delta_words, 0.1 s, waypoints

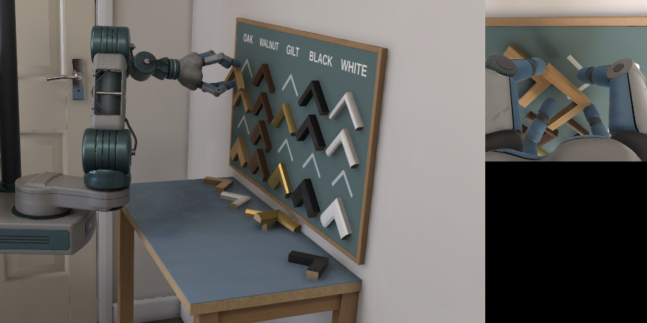R -27 290 2002, 92 9 37, 32 -70 -63, 84, tips 0 -51 157, 34 0 154, 0 53 158, -34 0 154. Base. Camera 641, 1 27 96, 100 -5 0

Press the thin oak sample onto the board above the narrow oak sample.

R right 6 up 17 away 21 tipaway 2 tipright 4 close 15t500512498i500500500m500480496r500500500 B500500500
